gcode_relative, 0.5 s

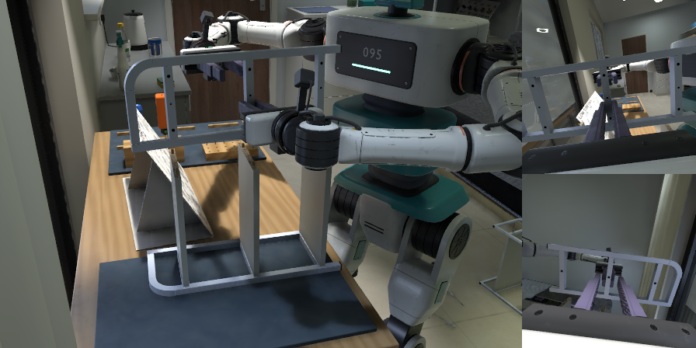R 423 -138 434, 33 95 0, 95 -33 0, 40. L 457 -47 392, -33 -94 -8, -94 33 -1, 15. Base. Camera 1042 621 675, -61 -67 -43, -74 68 0

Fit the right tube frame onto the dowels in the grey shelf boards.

T2 G91 G1 X-8.4 Y-12.9 Z8.9 A-3.6 B1.9 C0.8 S0.0
